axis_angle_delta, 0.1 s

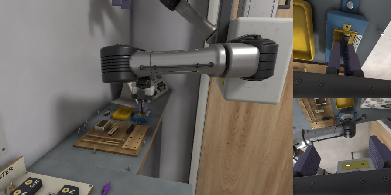R 500 30 487, 0 0 -100, 0 -100 0, 94. L 409 14 49, 0 1 -100, -100 0 0, 11. Base. Camera 211 849 381, 20 -93 -31, -97 -22 3

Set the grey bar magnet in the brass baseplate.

right position: 0.0 0.0 0.0
left position: 0.1 0.0 -0.3; rotation: 1.00 -0.02 0.00 2.1; gripper: 1.0
